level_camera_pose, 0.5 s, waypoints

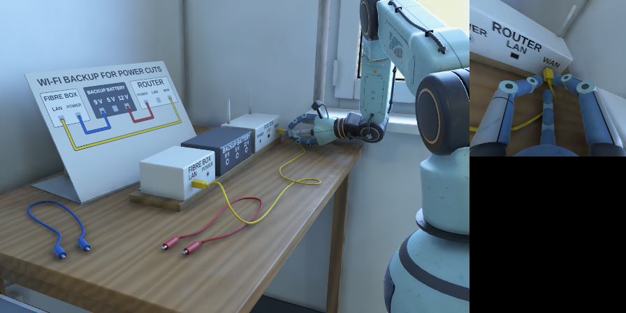R 178 315 1285, -80 21 57, 58 1 81, 20, tips 0 -18 147, 15 9 147, -16 10 147. Base. Camera 1144, 0 29 96, 100 0 0
R544579571420521557558501581020t500500500i500500500m500500500 B500500500

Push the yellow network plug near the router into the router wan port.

R545579573420521557558501581010t500506499i496497500m505497499
